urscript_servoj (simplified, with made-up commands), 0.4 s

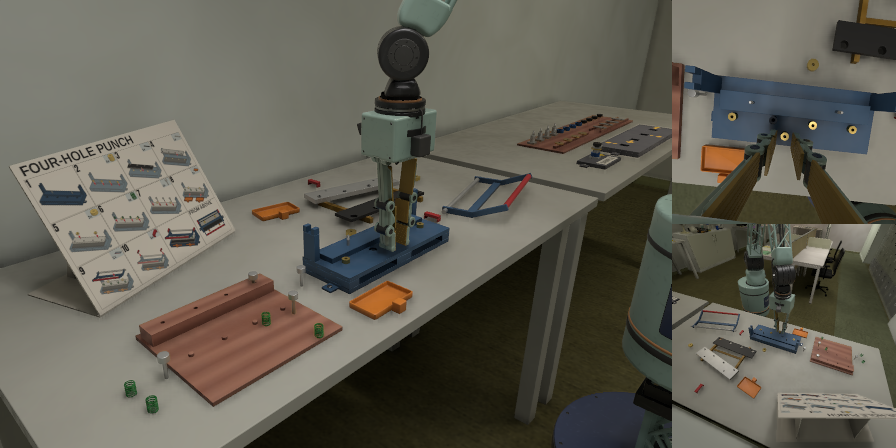R joints 48 33 120 0 27 43, 458 -477 66, 0 0 -100, -100 3 0, 28. Torso joints 37. Base. Camera 1210 102 486, -66 -65 -39, -70 71 0
servoj([0.8400, 0.5757, 2.1020, 0.0016, 0.4664, 0.7564])
rq_move(214)
set_torso([0.037])
set_base([0.000, 0.000, 0.0000])

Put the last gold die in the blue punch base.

servoj([0.8396, 0.5803, 2.1029, 0.0010, 0.4612, 0.7311])
rq_move(239)
